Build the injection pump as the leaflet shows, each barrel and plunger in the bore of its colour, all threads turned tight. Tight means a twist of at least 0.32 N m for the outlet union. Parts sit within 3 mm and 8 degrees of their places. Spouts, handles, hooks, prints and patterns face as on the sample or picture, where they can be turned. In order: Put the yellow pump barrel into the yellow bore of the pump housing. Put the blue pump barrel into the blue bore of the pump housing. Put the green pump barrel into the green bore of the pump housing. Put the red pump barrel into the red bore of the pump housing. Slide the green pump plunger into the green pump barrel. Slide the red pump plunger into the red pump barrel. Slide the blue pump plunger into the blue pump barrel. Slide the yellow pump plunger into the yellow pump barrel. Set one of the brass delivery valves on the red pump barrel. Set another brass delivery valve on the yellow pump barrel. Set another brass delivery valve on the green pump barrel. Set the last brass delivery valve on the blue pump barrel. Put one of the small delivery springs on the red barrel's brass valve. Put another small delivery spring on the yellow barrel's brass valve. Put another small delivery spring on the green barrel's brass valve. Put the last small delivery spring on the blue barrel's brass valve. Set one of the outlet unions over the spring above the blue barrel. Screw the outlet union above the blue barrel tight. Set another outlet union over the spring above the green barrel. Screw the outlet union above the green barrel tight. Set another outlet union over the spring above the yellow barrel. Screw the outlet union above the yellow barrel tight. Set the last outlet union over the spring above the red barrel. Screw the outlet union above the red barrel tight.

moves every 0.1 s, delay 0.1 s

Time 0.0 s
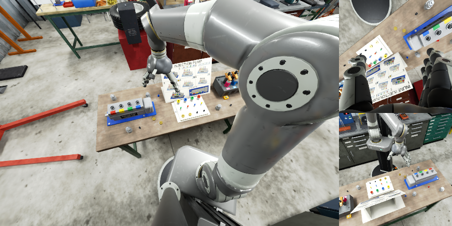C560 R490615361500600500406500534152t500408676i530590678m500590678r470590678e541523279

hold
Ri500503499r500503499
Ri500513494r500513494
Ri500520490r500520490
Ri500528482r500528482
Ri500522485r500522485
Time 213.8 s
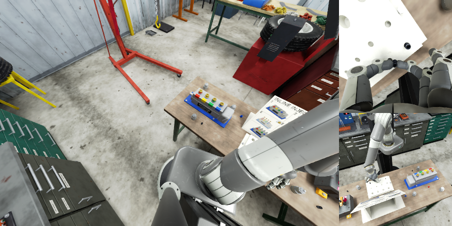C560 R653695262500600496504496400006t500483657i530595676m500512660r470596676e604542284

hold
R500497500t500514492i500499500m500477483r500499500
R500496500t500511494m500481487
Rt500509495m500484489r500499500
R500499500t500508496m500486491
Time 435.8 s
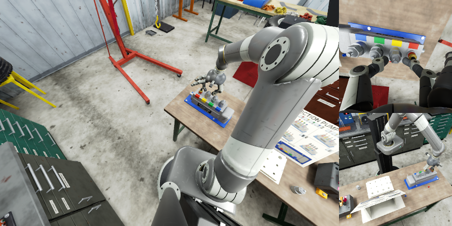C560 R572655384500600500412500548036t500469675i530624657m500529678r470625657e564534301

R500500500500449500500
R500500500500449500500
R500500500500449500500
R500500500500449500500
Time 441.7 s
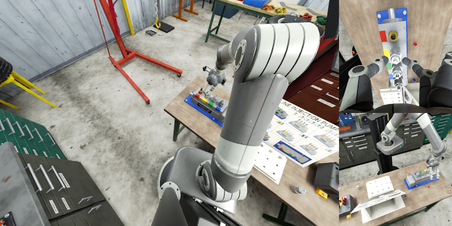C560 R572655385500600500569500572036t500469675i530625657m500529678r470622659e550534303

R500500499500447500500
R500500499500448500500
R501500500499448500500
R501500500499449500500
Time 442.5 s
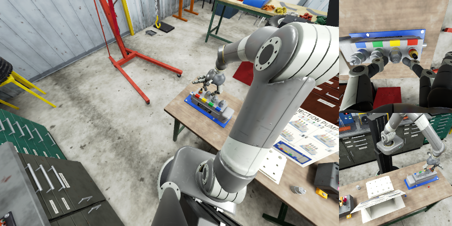C560 R572655384500600500425500566036t500469675i530624657m500529678r470625657e561534301

R500501500500449500500
R500500500500449500500
R500500500499449500500
R500500500499449500500
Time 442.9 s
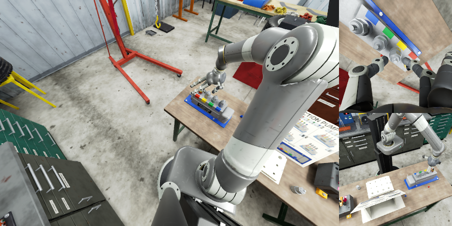C560 R572655384500600500400500493036t500469675i530624657m500529678r470625657e567534300

R500500500500449501500
R500500500500453501500
R501500500500462500500
R500502500500475500500e502501500
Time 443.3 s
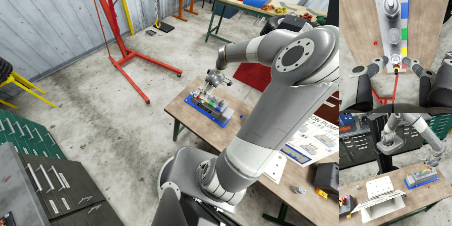C560 R572655384500600500431500427036t500469675i530624657m500529678r470625657e572535300

R499507500500489500500
R499509500t500504500m500496500
R501506500
R501503500m500496500
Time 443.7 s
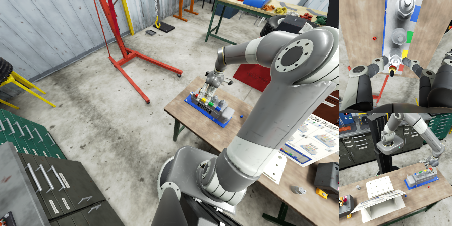C560 R572658384500600500444500417034t500470675i530624657m500527678r470625657e573536301

Rt500504500m500496500
R500501500500507500500t500504500m500501500
R500500500500520500500m500501500
R500500500500533500500t500508497i500499501m500485495r500497503
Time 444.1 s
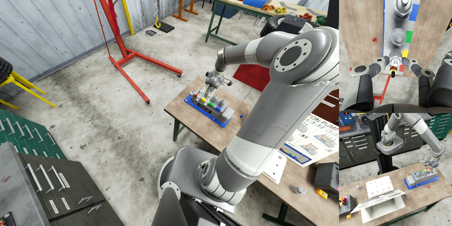C560 R572659384500600500437500423028t500474676i530624657m500526678r470625657e573536301

R500500499500544500500t500517493i500495504m500468487r500493506
R500500499500550500500t500526488i500491507m500458479r500493506
R500500499500551500500i500492507m500460480r500492506
R500499499500552500500t500527488i500492506r500492506
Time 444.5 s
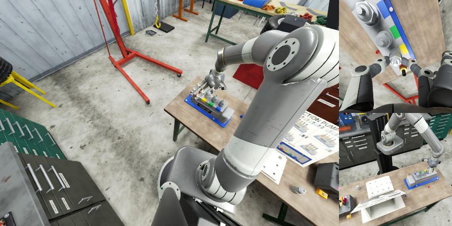C560 R572659384500600500402500480024t500475675i530618662m500523677r470619662e569535302

R500499499500551500500t500526489i500492506r500492506
R500499499500551499500i500492505r500492505
R500499499500552499500i500492505r500492505
R500499500500552500500i500492505r500492505
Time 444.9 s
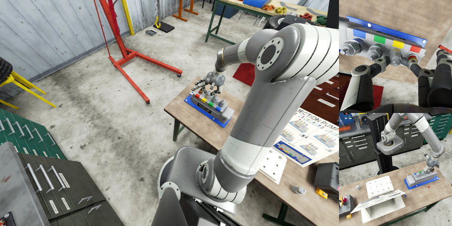C560 R572659384500600500417500556024t500475675i530609669m500523677r470609669e563535302

R499499500500553500500i500492505r500492505
R499499500500553500500r500492505
R499499500500553500500
R499499500500554500500
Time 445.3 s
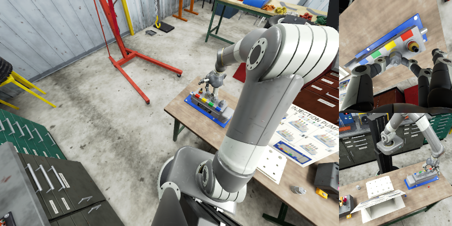C560 R572659384500600500484500599024t500475675i530601674m500523677r470600674e558535303

R499499500500554500500
R499499500500554500500
R499499500500554500500
R500499501500554500500e482502504
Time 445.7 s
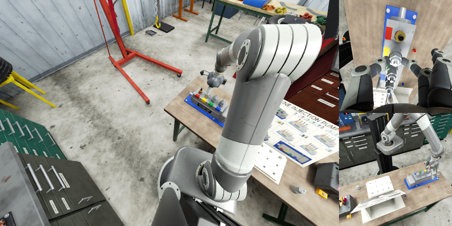C560 R572659384500600500563500578024t500475675i530600675m500523677r470598675e552535304

R500499501500554500500
R500499501500552500500
R500498501500543500500
R500498501500531500500
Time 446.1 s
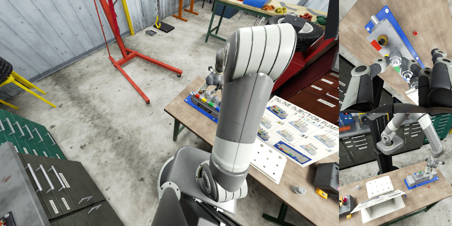C560 R572659384500600500600500509024t500475675i530600675m500523677r470598675e545536306

R500498501500516500500
hold
hold
Rt500519493m500471488
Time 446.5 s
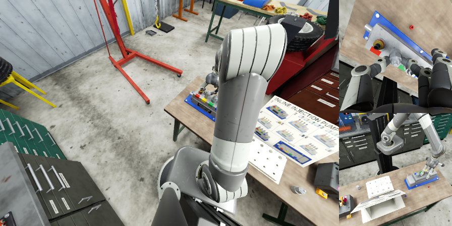C560 R572659384500600500599500488024t500475675i530600675m500523677r470598675e542537307

Rt500506498m500491497
Rt500499500m500501500
Rt500498500m500502500
Rt500497500m500503500
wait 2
Rt500499500i500506497m500501500r500506497
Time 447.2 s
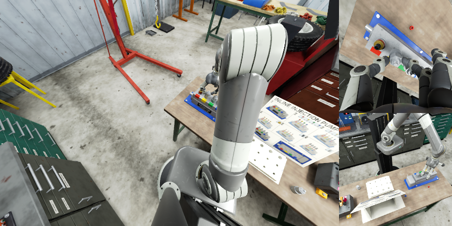C560 R572658384500600500599500488032t500472675i530600675m500527678r470598675e542537306

Rt500498500i500514491m500501500r500515491
R500498499m500502500r500519487
R500496500i500510493r500517488
R500493500t500499500i500511491r500512491
R500492500500497500500i500511491r500508493
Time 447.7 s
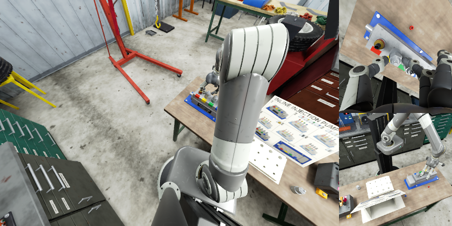C560 R572658384500600500599500489035t500470675i530613666m500529678r470615665e542536306

R500495500500484500500r500505496
R500499500500469500500
R501501500500457500500i500502498r500505496
R500500500500449500500
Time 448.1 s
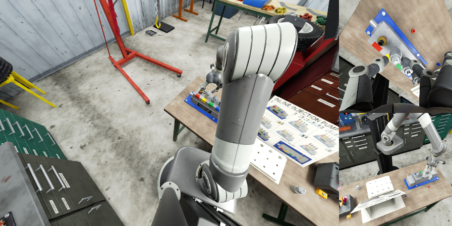C560 R572656384500600500599500513036t500470675i530623658m500529678r470622660e544535305

R500499499500447500500i500501499r500502498
R500500499500446500500
R500500500499446500500
R501500500499447500500
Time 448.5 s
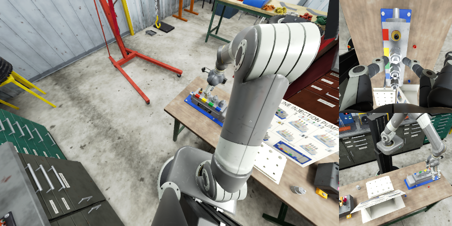C560 R572656384500600500559499581036t500470675i530624657m500529678r470625657e551534303

R500500500500448500500
R500500500500448501500
R500499500500449500500
R501500500500449500500
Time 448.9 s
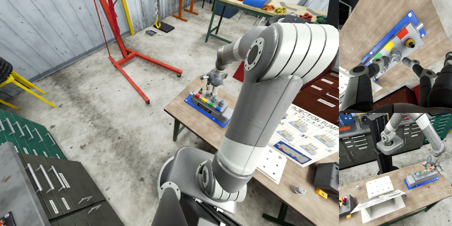C560 R572656384500600500482500598036t500470675i530625657m500529678r470625657e557534302

R500500500500449500500
R500500500500449500500
R500500500500449500500
R500500500500448500500
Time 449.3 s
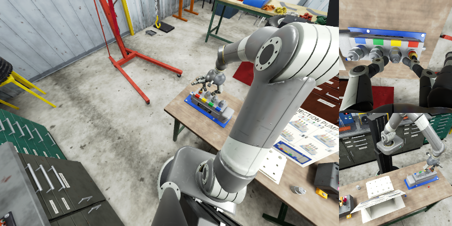C560 R572656384500600500417500556036t500470675i530625657m500529678r470625657e562534301

R500500500500449500500
R500500499499449500500e508502499
R500500499499449500500
R500500500500449500500
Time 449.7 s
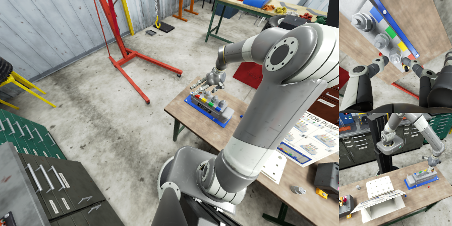C560 R572655384500600500402500480036t500470675i530625657m500529678r470625657e567534301

R501500501500453500500
R501500500500459500500
R500503500500472500500
R499507500500488500500
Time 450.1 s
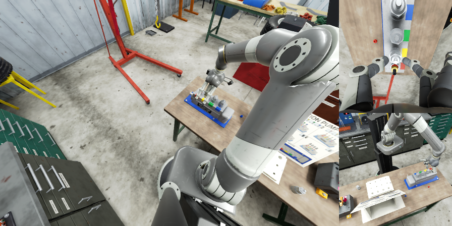C560 R572655384500600500440500420036t500470675i530625657m500529678r470625657e571535300

R500508500t500504500m500496500
R500506500
R500503500m500496500
Rt500504500m500496500
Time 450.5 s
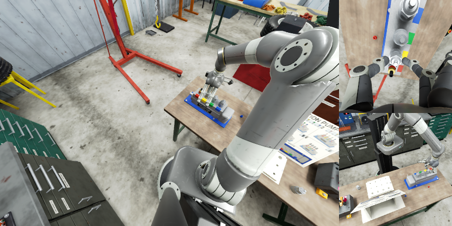C560 R572658384500600500449500414031t500472675i530625657m500527678r470625657e573536301

R500500500500507500500m500496500
R500500500500520500500t500504499i500499501m500492498r500499501
R500501500500533500500t500514495i500494505m500477491r500494505
R500501500500544500500t500524490i500493506m500463482r500493506
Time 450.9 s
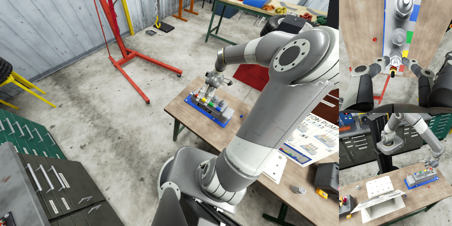C560 R572658384500600500437500422027t500474676i530625657m500525678r470625657e572536301

R500500500500550500500t500526489i500492506m500461480r500493506
R500500500500551500500t500527489i500492506m500460480r500492506
R500499500501551500500i500492506r500492506
R500499500501551500500i500492505r500492506
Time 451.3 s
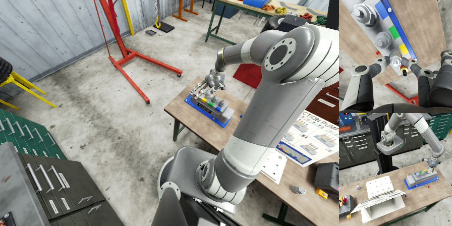C560 R572659384500600500401500484024t500475675i530616664m500523677r470617664e567535302

R500499500500552500500i500492505r500492505
R500499500500552500500i500492505r500492505
R500499500500552500500i500492505
R500499500500553500500i500492505r500493504
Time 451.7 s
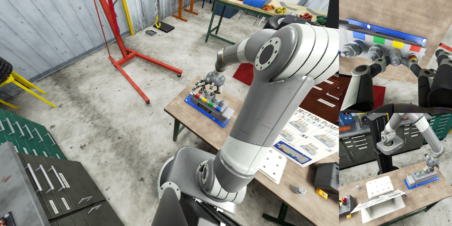C560 R572659384500600500419500559024t500476675i530607670m500523677r470607671e562535303

R500499500500551500500i500491504e484499503
R500499500500543500500
R500499500500532500500i500495502r500497501
R500499500500517500500
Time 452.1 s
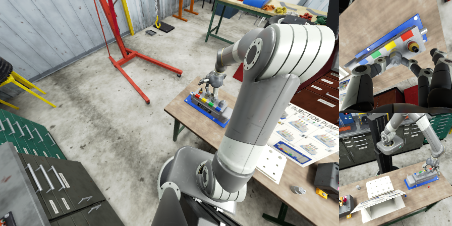C560 R573659384500600500480500598024t500476675i530596675m500523677r470600674e556535304

Rr500497501
Rr500496501
R500499500500501500500
R500499500500504500500
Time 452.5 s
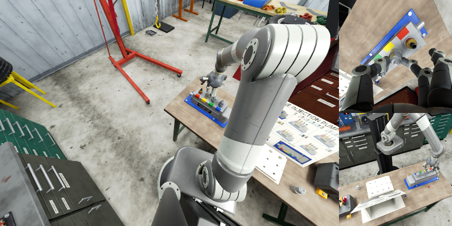C560 R572659384500600500494500600024t500476675i530595676m500523677r470596676e555535304

R500499500500512500500
R500499500500518500500
R500499500500513499500
hold
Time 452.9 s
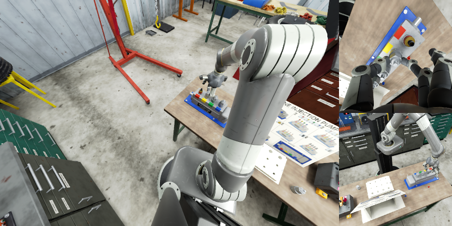C560 R572659384500600500510500599024t500476675i530595676m500523677r470594676e554535304

R500499500500502500500
hold
Rt500519493m500471488
Rt500506498m500491497
Rt500499500m500501500
Rt500498500m500502500
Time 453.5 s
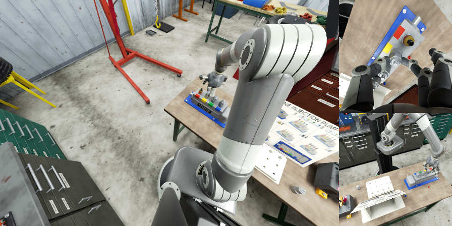C560 R572659384500600500511500599025t500475675i530595676m500523678r470594676e554535304

Rt500497500m500503500
hold
Rt500498500i500502499m500502500r500502499
hold
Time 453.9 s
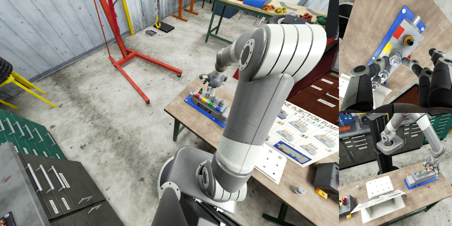C560 R572659384500600500513500599032t500471675i530595676m500527678r470595676e554535304

R500500500i500510495r500510495
Rt500499500i500519490m500501500r500519490
Rt500498500i500520488m500501500r500518490
Ri500517488m500501500r500515490
Ri500512491r500512491
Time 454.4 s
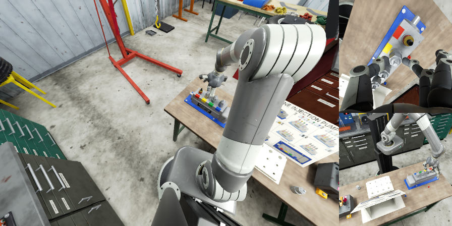C560 R572659384500600500513500599034t500470675i530611668m500528678r470611668e554535304

Rt500504500i500509492m500495500r500511492
Rm500495500
hold
Rt500504500m500495500
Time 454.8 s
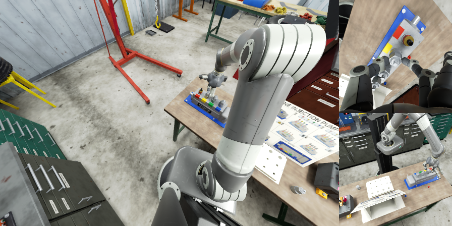C560 R572659384500600500513500599030t500472675i530623658m500525678r470625657e554535304

Rt500505499i500499501m500491497r500499500
Rt500515495i500497503m500475490r500497503
Rt500525490i500494505m500462481r500494505
Rt500526488i500492506m500460479r500493506
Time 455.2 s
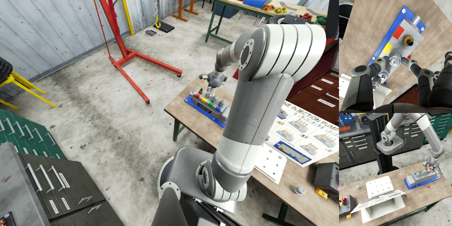C560 R572659384500600500513500599025t500474675i530623658m500523678r470620661e554535304

R500500500500503500500t500527488i500492506m500459479r500491507
R500499500500513500500i500492506r500492506
R500499500500521500500i500492505r500494504
R500499500500515500500i500492505r500496503
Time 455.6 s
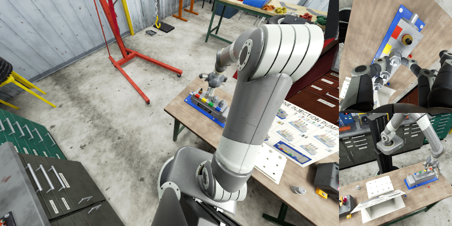C560 R572659384500600500525500597024t500475675i530613665m500523677r470611668e553535304

R500499500500506500500i500492505r500497502
Ri500493504r500496502
Ri500494504r500498501
Rt500519493i500497502m500470487
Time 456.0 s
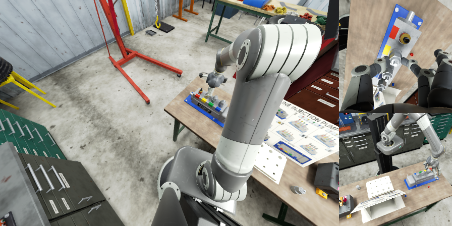C560 R572659384500600500532500595024t500475675i530604671m500523677r470606671e552535304

Rt500506498i500502499m500491497r500502499
Rt500499500i500504498m500501500r500502499
Rt500498500m500502500
Rt500497500m500503500
hold
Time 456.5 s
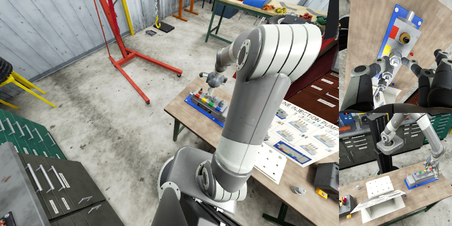C560 R572659384500600500533500595029t500473675i530606670m500525678r470608670e552535304

Rt500498500
hold
Ri500501499m500501500r500501499
Ri500509494m500502500r500508494
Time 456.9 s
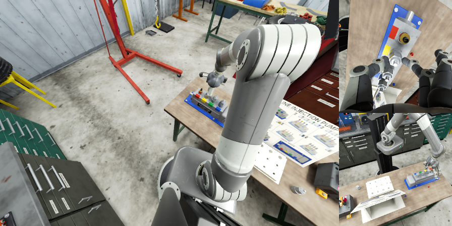C560 R572659384500600500534500594033t500470675i530606670m500527678r470608670e552535304

Rt500499500i500513491r500511492
Ri500512491r500512491
Ri500510493r500509492
R500499500i500507495r500506495
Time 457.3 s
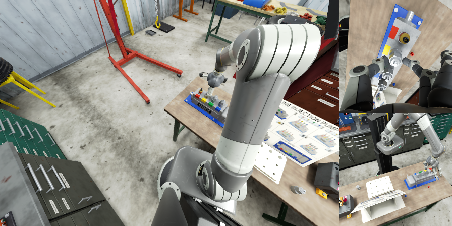C560 R572659384500600500534500594035t500470675i530618662m500529678r470620662e552535305

R500494500r500504496
R502487497t500497500i500501499m500503500
R508479489500498500500r500504496
R516475479500496500500r500505496
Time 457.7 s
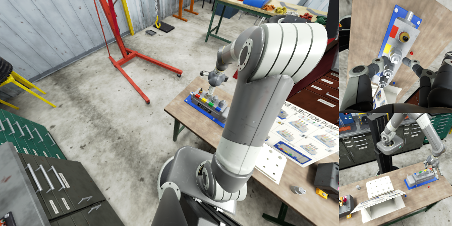C560 R573655383500600500533500594038t500468676i530624658m500530678r470621660e552534303

R525479469500495500500i500501499
R531487461499496500500
R532493459499497500500r500501499
R532497459499497500500
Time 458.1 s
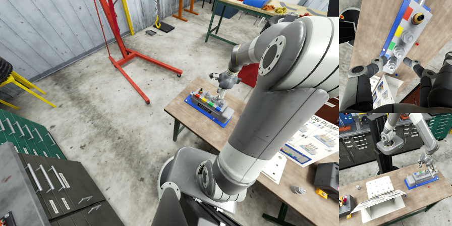C560 R584647369500600501527499596041t500467676i530625657m500531678r470625656e555527291

R533499458499498500500
R534501457499498500500
R533502457500498500500
R533503458500497500500
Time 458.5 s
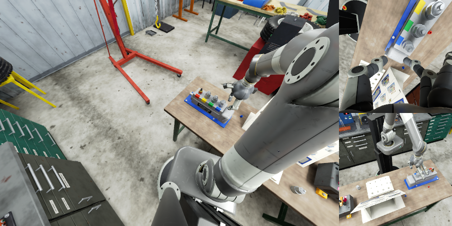C560 R599647350500600500523500597041t500467676i530625657m500532678r470625657e558523280

R533504458499497500500
R533505458499497500500
R532505458499497500500
R532505458499497499500
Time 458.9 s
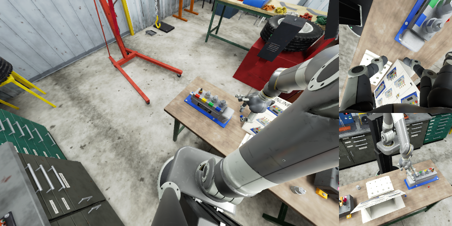C560 R614649331499600501519500598041t500467676i530625657m500532678r470625657e561521272

R533505459500497499500
R533506458500497500500
R532507458499497500500
R532507458499498499500
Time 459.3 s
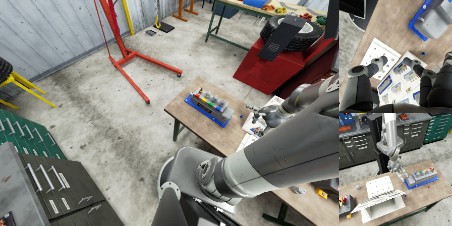C560 R629651313499600501514499599041t500467676i530625657m500532678r470625657e564521269

R532507459499498499500
R533508458499497500500
R533509459500497500500
R533509459500497499500
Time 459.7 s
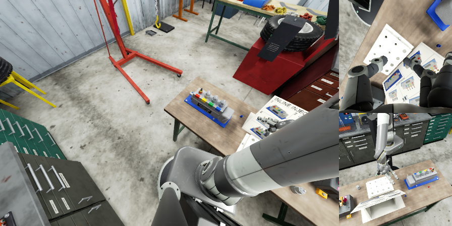C560 R643655295499600500510500600041t500467676i530625657m500532678r470625657e571522269

R532508458500497499500
R532509458499498499500
R532510458499498499500
R532510459500498500500
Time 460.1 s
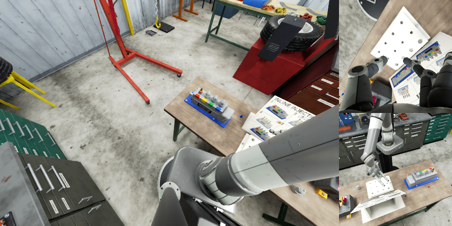C560 R658659276500600500505500600041t500467676i530625657m500532678r470625657e581526270

R532511459500498500500e530514500
R532512458500498499500e531515498
R531513459499498499500
R531514459499498499500
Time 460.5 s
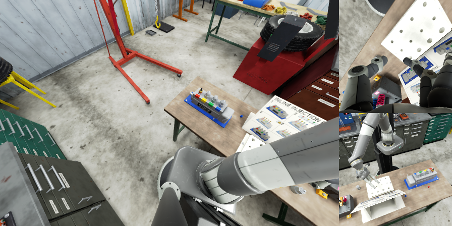C560 R672664258499600500502500600041t500467676i530625657m500532678r470625657e595532269

R530517461500497499500
R529520463500496499500
R525523468500496499500
R519524475500497499500
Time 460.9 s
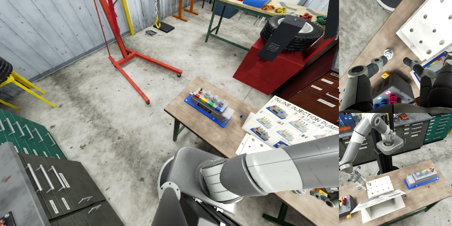C560 R685672241499600500497500600041t500467676i530625657m500532678r470625657e610541264

R511520486
R504513495
R501506499
R500501500
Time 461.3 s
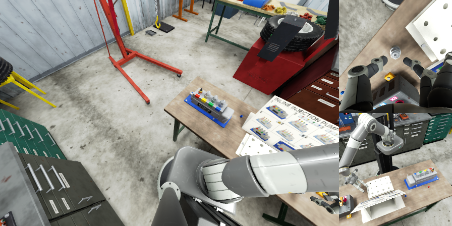C560 R690680235500600500495500600041t500467676i530625657m500532678r470625657e618547260

hold
hold
hold
hold
hold
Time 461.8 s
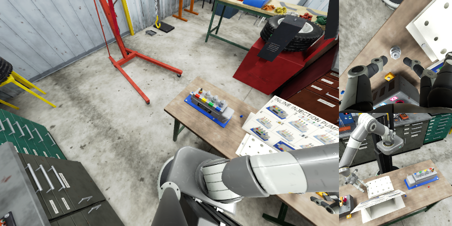C560 R690680235500600500495500600041t500467676i530625657m500532678r470625657e618547260

R500503500
R500506500
R500512501
R500517501500499500500
R500518500
